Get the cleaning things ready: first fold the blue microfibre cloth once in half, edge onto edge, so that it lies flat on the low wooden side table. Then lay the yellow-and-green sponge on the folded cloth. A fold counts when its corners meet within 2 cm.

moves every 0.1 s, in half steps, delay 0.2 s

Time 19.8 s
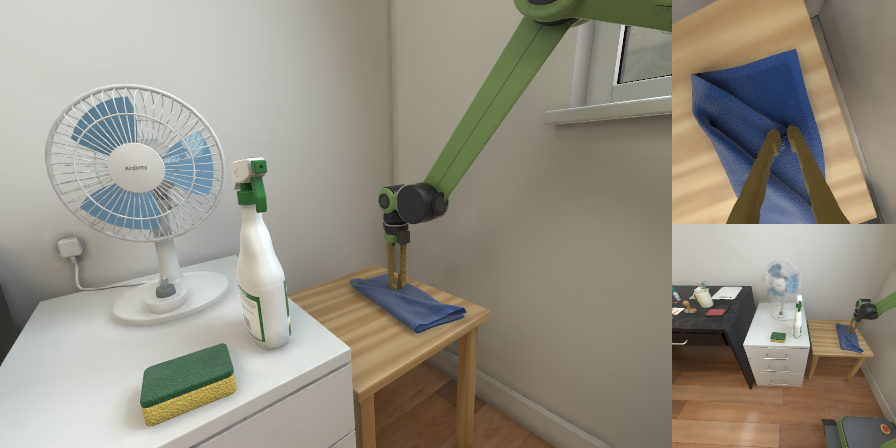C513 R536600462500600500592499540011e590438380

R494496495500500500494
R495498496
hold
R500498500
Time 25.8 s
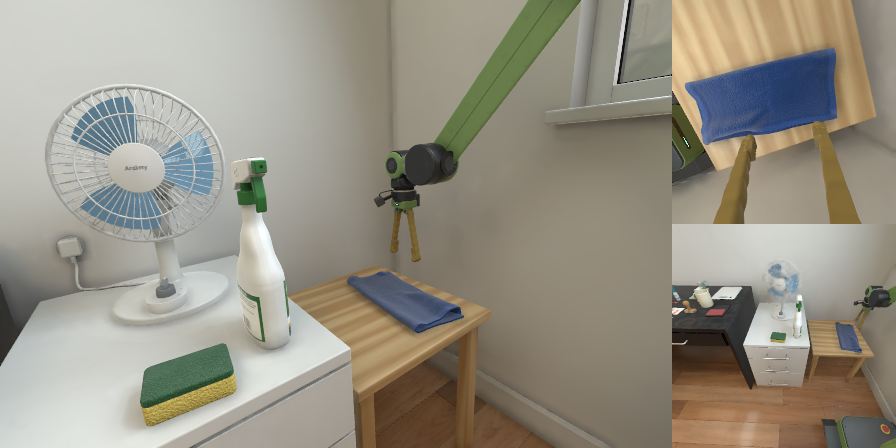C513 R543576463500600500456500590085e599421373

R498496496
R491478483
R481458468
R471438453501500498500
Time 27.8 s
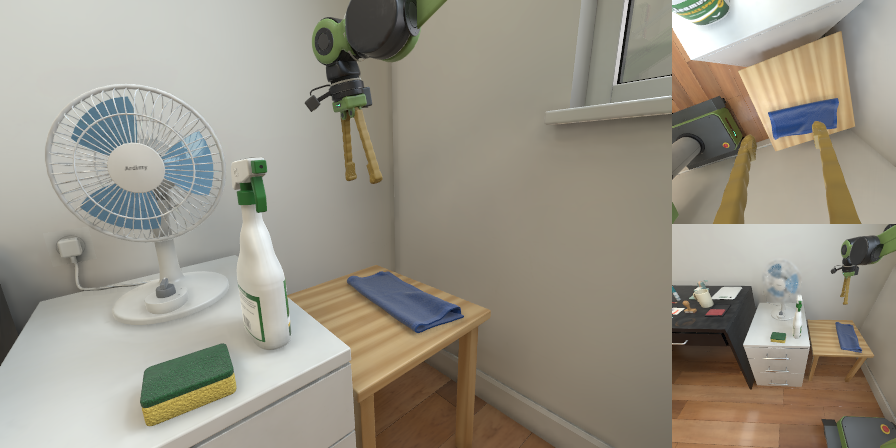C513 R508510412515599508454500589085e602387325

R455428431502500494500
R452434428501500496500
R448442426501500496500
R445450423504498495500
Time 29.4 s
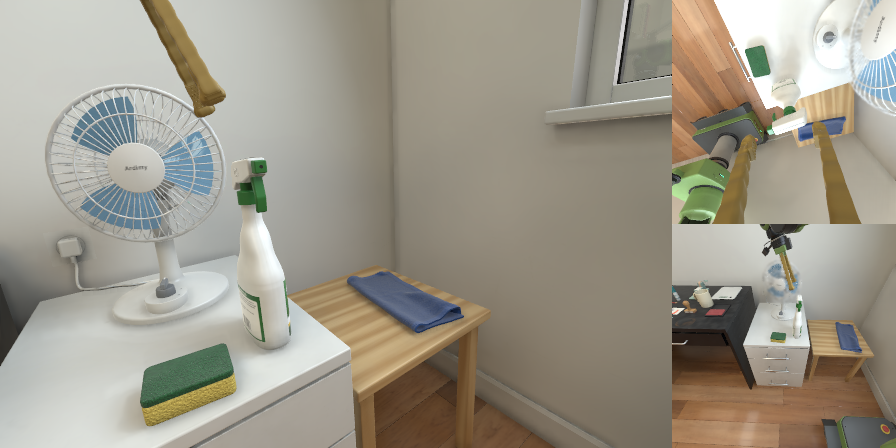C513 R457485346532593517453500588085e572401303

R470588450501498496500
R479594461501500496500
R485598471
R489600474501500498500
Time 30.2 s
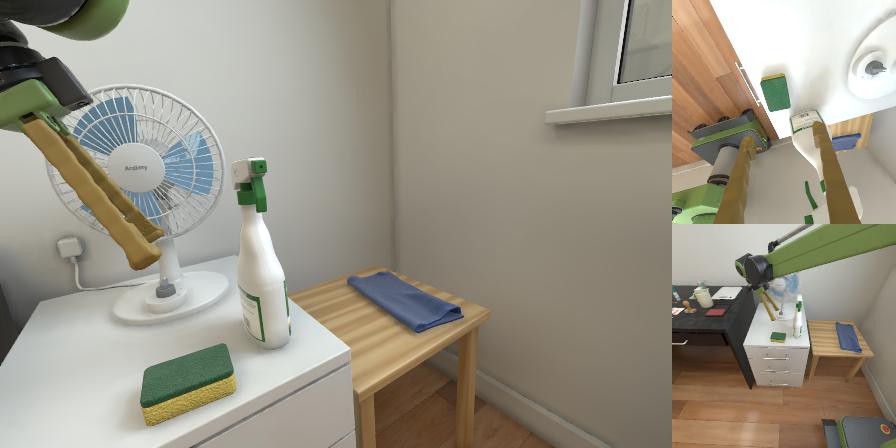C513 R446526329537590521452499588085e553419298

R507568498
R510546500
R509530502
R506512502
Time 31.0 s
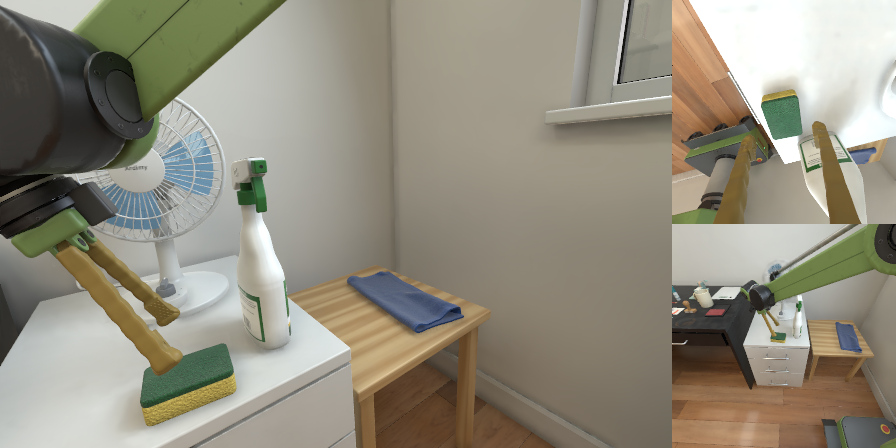C513 R448547328537591520452500588085e549425298

R506550502
R509550504
R512546507
R514538508
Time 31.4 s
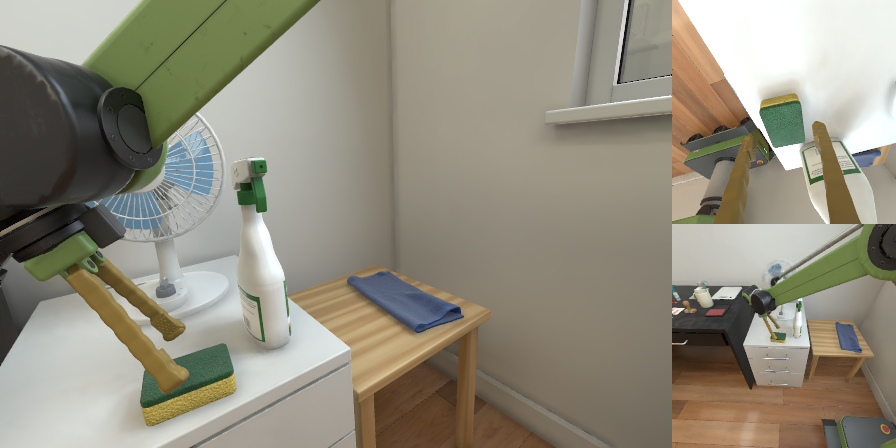C513 R449555328537591520453500588085e546429299

R512528504
R509520502
hold
hold
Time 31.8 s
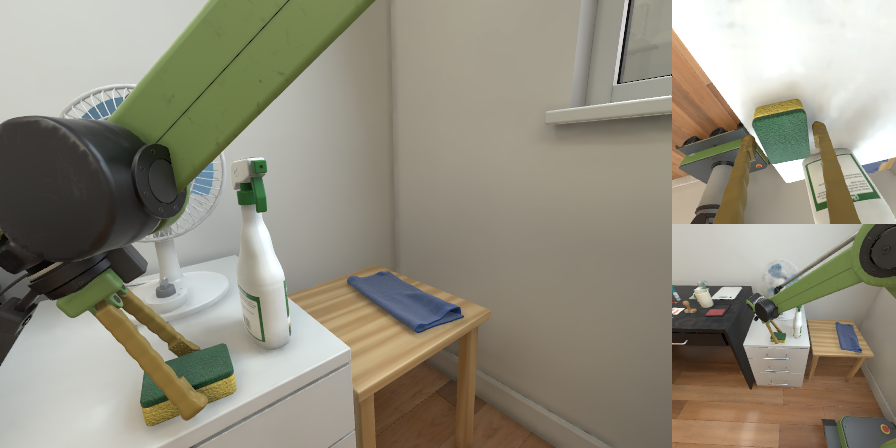C513 R451563330537591520453500588085e545431300

R501498498500500500466
hold
hold
hold
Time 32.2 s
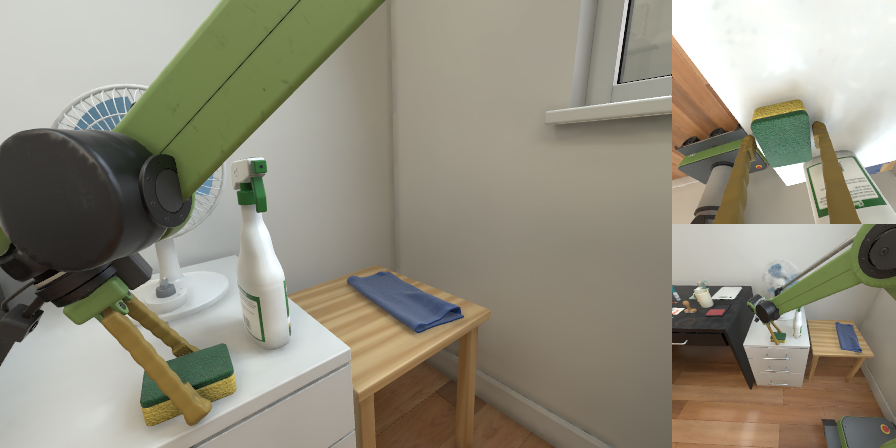C513 R452564330537591520453500588085e545432300

hold
hold
R500498500
hold
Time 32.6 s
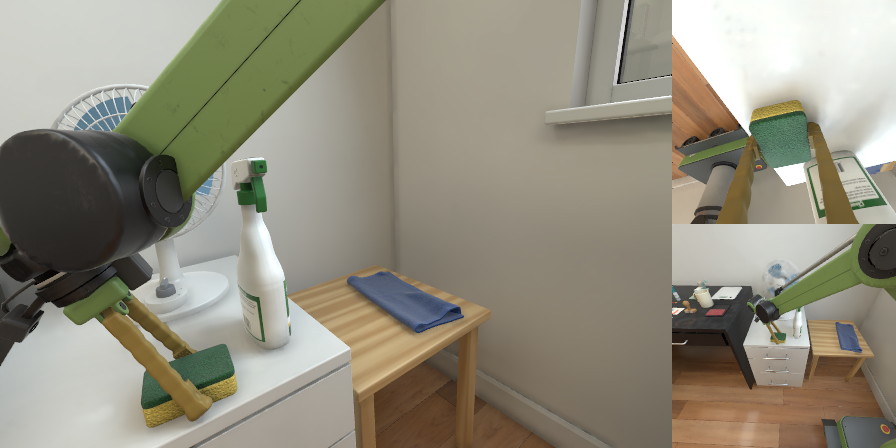C513 R452564330537591520453500588063e545432300

hold
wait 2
R501492498
R501482498
R500464497
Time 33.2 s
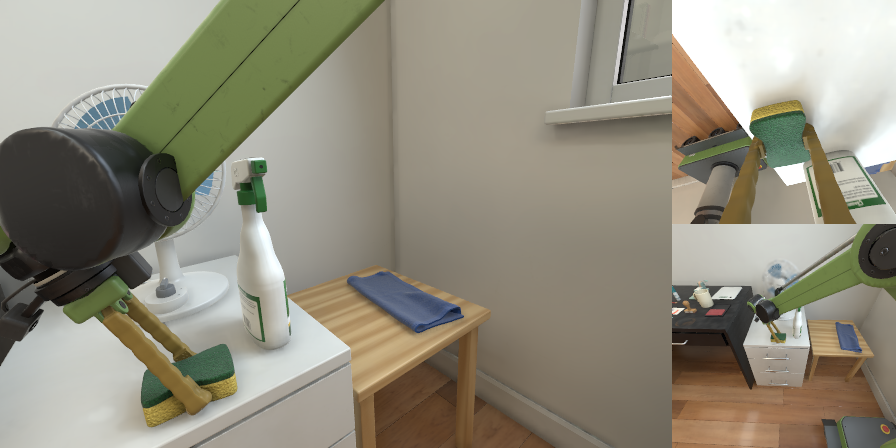C513 R452564330537591520453500588053e545431300

R498450499
R497450498
R495460496
R498478496
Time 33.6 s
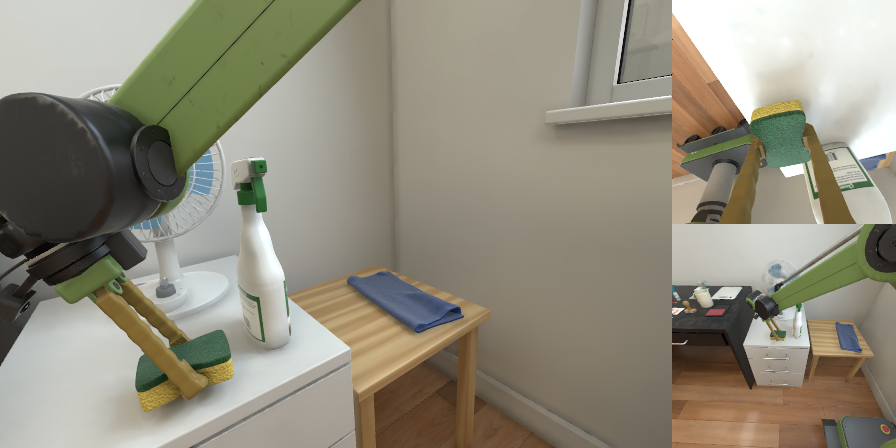C513 R451556330537591520453500588053e548427300

R501490498
hold
hold
R513488480
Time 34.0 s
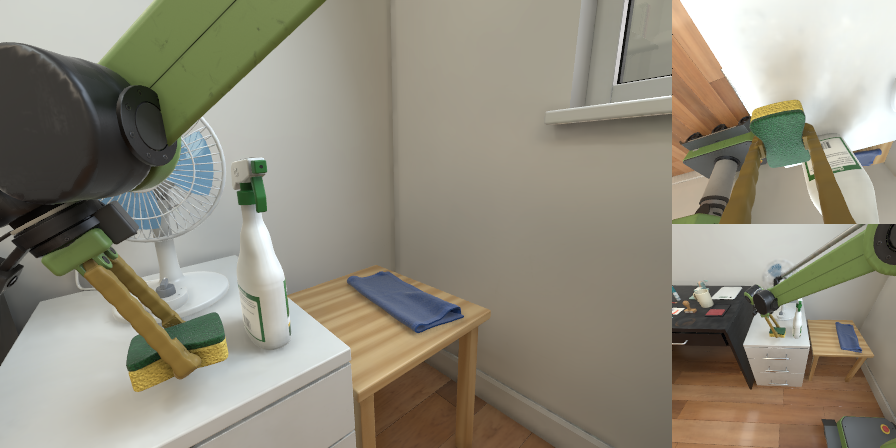C513 R451552329537591520453500588053e549426299

R525478457
R540468440
R551464436
R569458442
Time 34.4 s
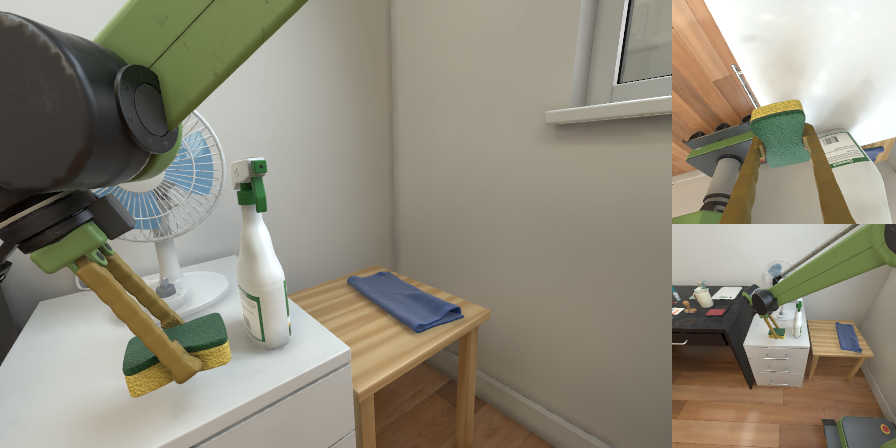C513 R456548322537591520453500588053e553420296

R582460454
R594462476
R600468501
R602474525
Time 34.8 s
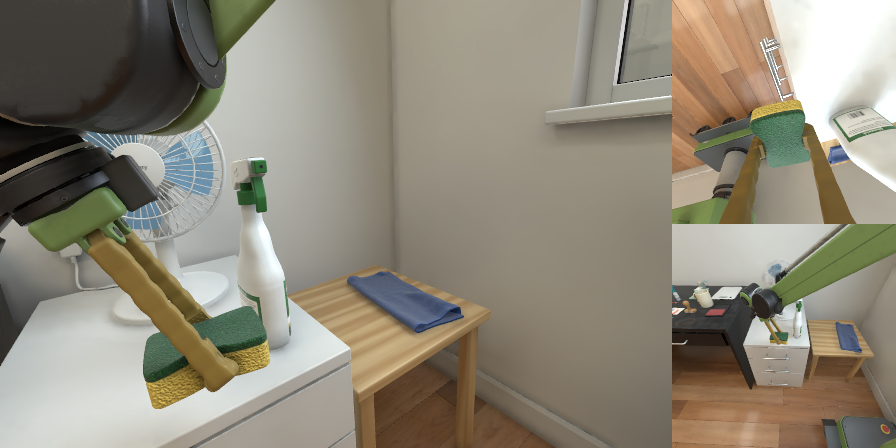C513 R473540312537591520453499588053e566405291

R598478539
R594484551
R592488557
R587490564
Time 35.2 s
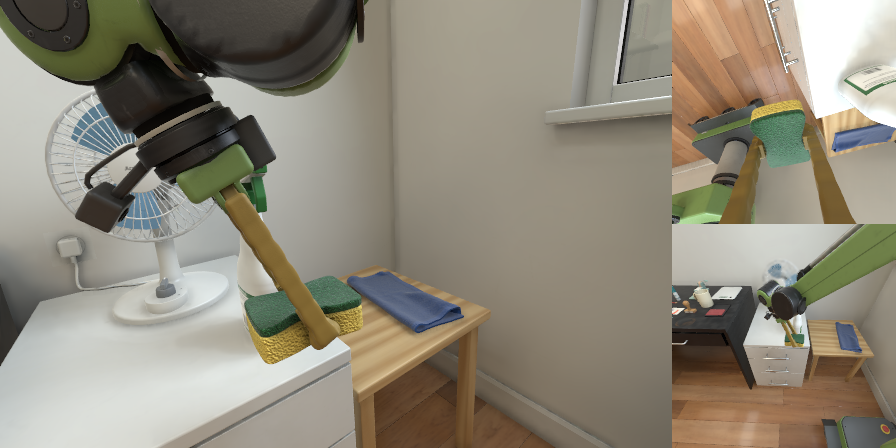C513 R494535320536591520453500588053e580393294

R585490567
R580496570
R573502576
R567508584
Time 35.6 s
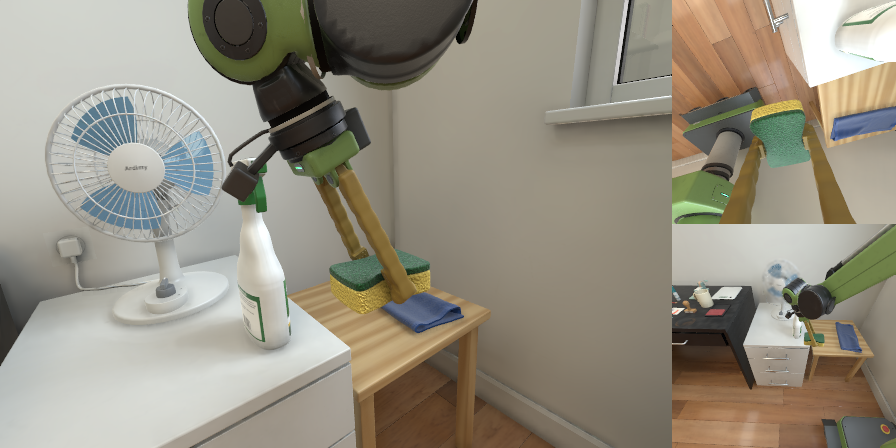C513 R513534334537591519453500588053e592386299

R559512588
R548520592
R540524596
R529530597
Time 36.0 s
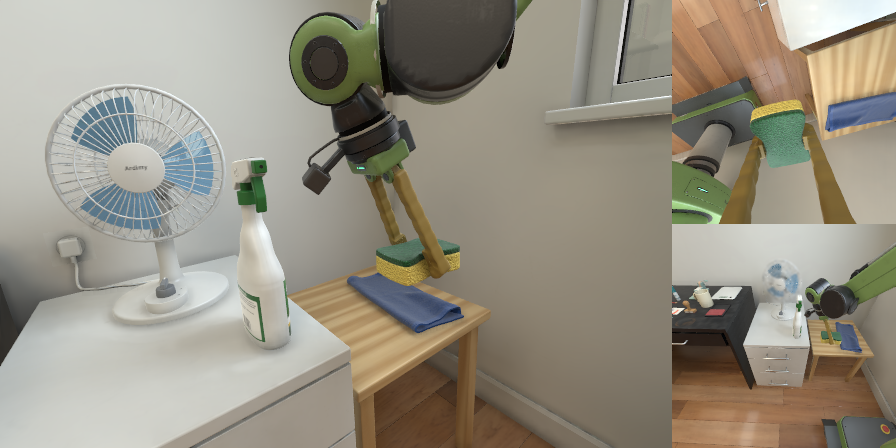C513 R526537353537591519453500589053e597385306

R521534599
R511540601
R507540600
R502542600
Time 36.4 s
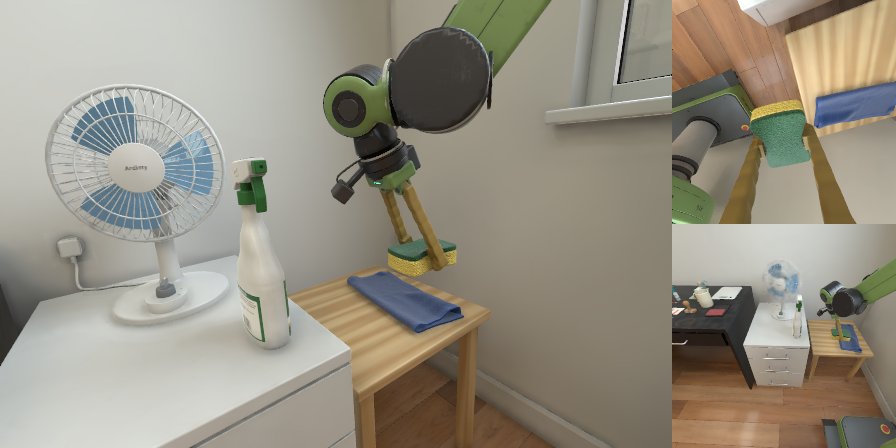C513 R532545375537591519453500589053e593389317

R502542600
R502542600
R502540597
R502542600502500501500
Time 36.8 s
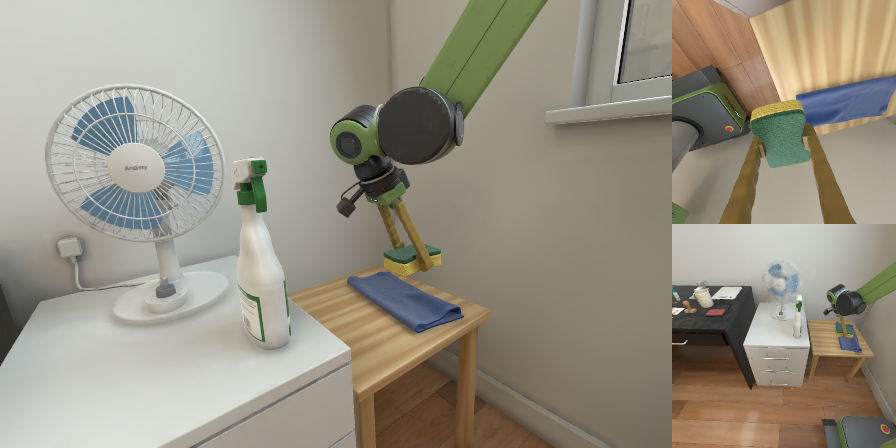C513 R533555397537591519454500589053e587398330

R502542600
R502542597
R502542597
R505544596
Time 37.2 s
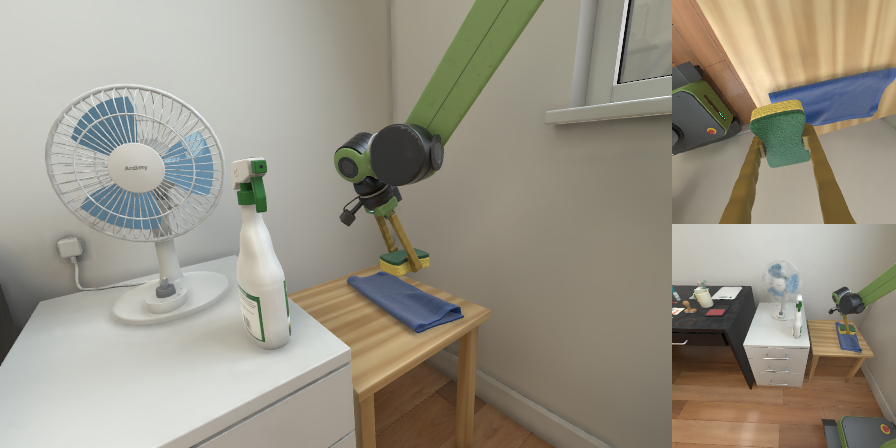C513 R533564418537591519454500589053e583408344

R503548595
R502554590
R503558585
R504564574
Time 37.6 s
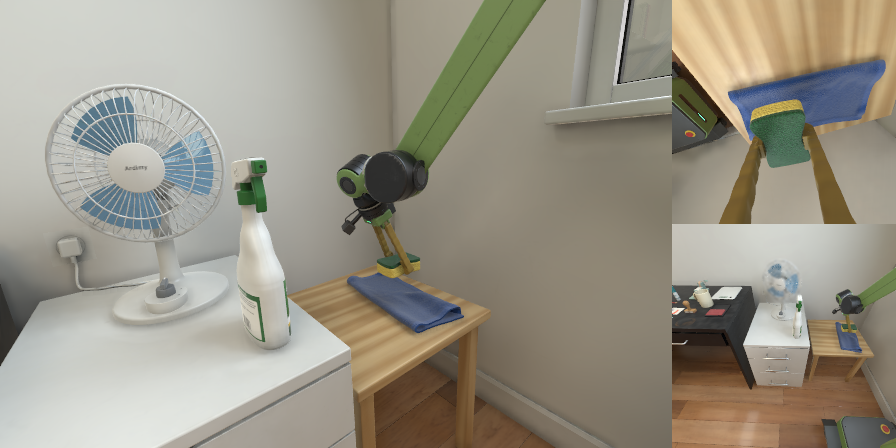C513 R534576439537591519454500589053e580421357

R502566557
R501562538
R498554519
R500542507
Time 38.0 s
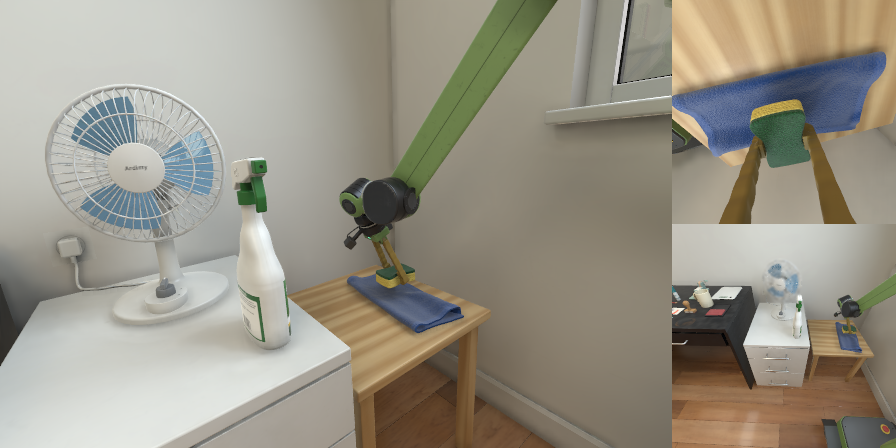C513 R535590452537591519454500589053e577435367

R502528501
R501512498
hold
hold
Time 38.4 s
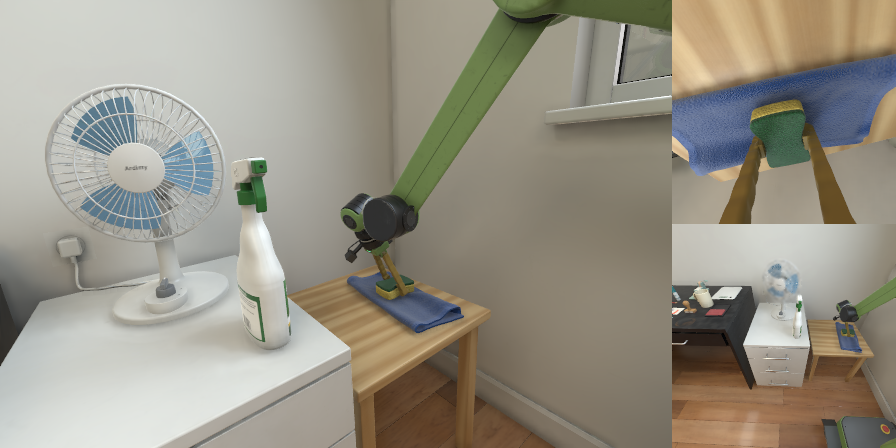C513 R535597453537591520454500589053e575440370

R498496499500500500520
R498496499500500500530
R498494499
hold
R500492497
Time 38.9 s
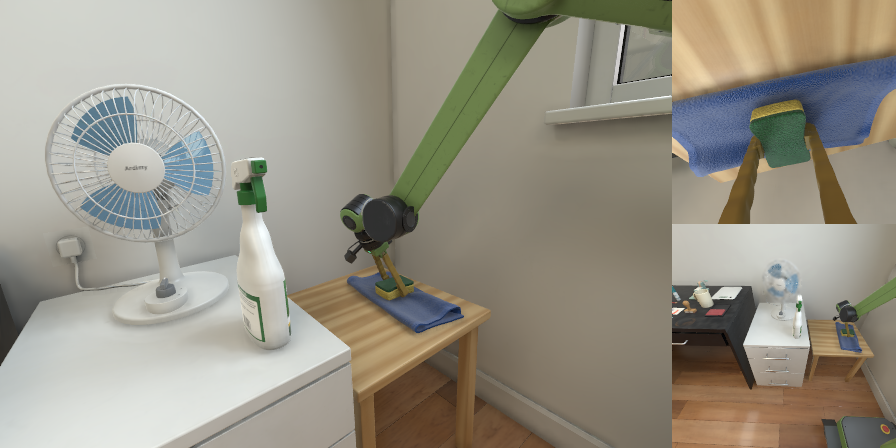C513 R534597453537591520454500589064e575440369

R498488496
R492474494
R487460490
R489438484
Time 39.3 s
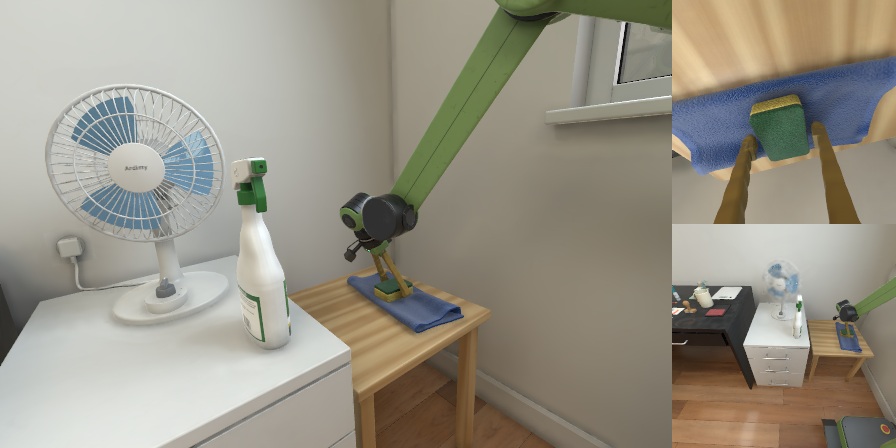C513 R534595453537591520454500589083e575438368

R496422479500500500508
R513408472
R530406467500500500513
R541412469
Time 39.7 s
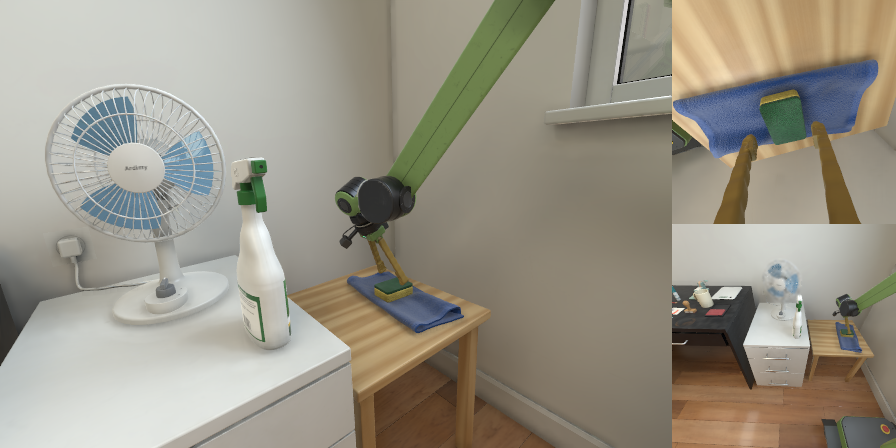C513 R532581449537591520453500589084e579426362

R543426473
R537442478
R528458483
R516478492
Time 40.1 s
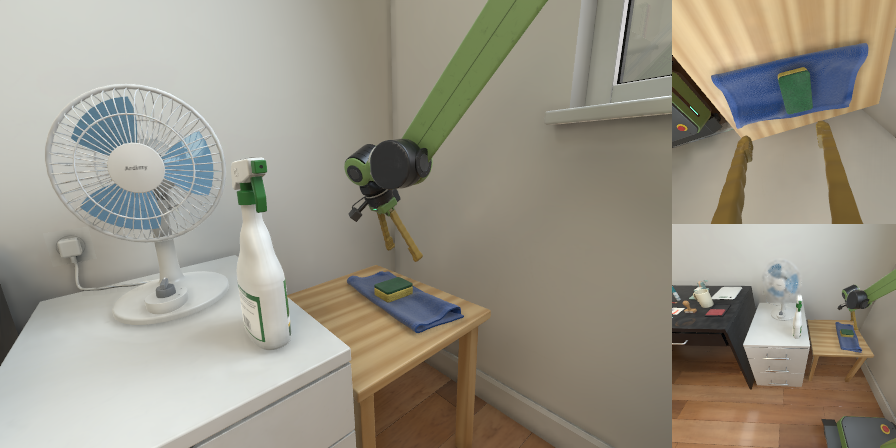C513 R541564443537591520453500588096e588411354

hold
hold
hold
hold
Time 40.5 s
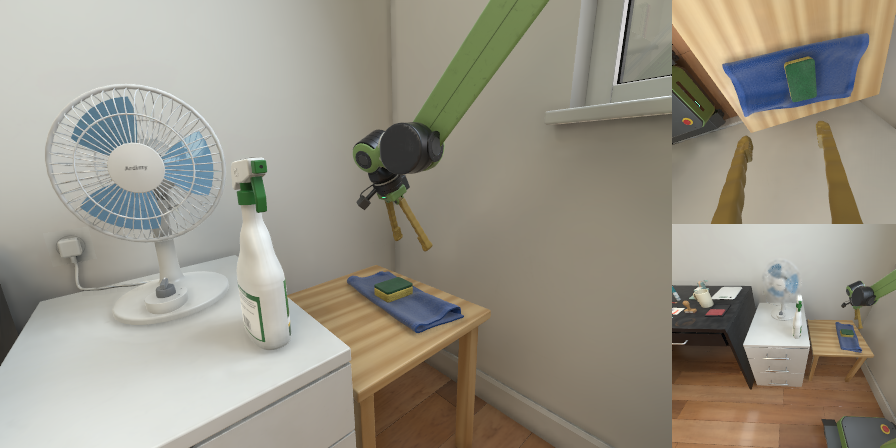C513 R543560441537591520453500589096e590409353

hold
R501498498
hold
hold
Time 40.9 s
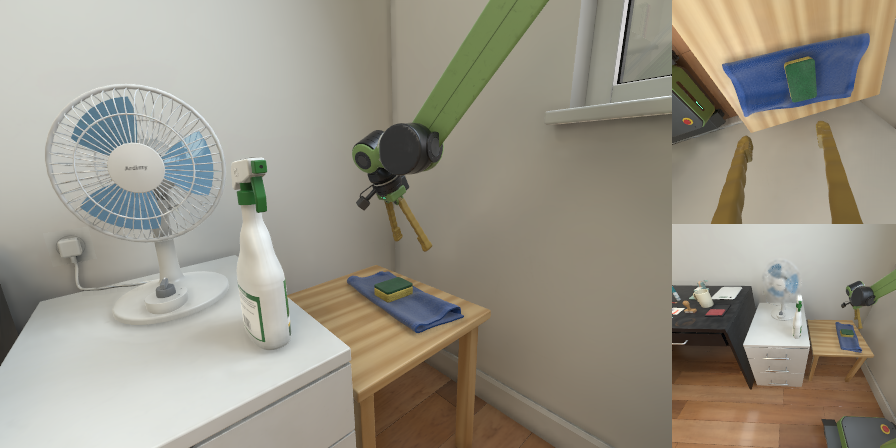C513 R543560441537591520453500589096e590409353

hold
hold
hold
hold
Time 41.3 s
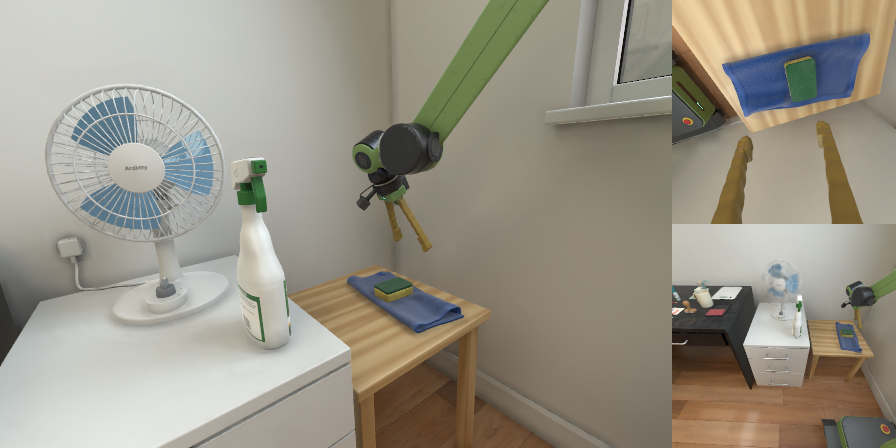C513 R543560441537591520453500589096e590409353

done
